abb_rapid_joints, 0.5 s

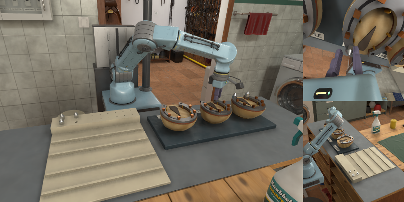R joints -1 52 70 89 -75 90 -164, 480 350 119, -1 1 -100, 57 -82 -1, 28. Torso joints 437. Base. Camera 1159 -196 486, -85 30 -44, 31 95 3
MoveAbsJ [-1.2,51.8,70.2,88.8,-75.3,89.6,-163.7], vmax, fine, tool0;
g_MoveTo 27.8;
Set_torso [436.8];
Set_base [0.0,0.0,0.0];

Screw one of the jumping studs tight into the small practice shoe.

MoveAbsJ [-1.4,51.8,70.1,88.6,-75.3,89.7,-166.3], vmax, fine, tool0;
g_MoveTo 0.0;
Set_base [0.0,-0.1,0.0];
